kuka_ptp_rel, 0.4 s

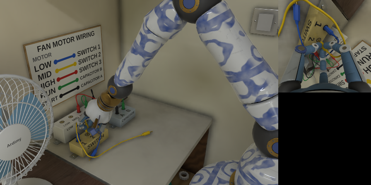R joints -4 33 -3 114 4 -5 -1, 638 17 83, 63 0 -78, 78 1 63, 10, tips 0 -17 146, 11 -1 142, -11 -1 142. Torso joints 526. Base. Camera 74 531 586, 49 -75 -45, -83 -55 0

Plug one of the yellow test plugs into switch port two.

PTP_REL {A1 0.15, A2 1.03, A3 0.16, A4 -0.19, A5 -0.04, A6 -0.85, A7 0.02}
GRIP(12.1)
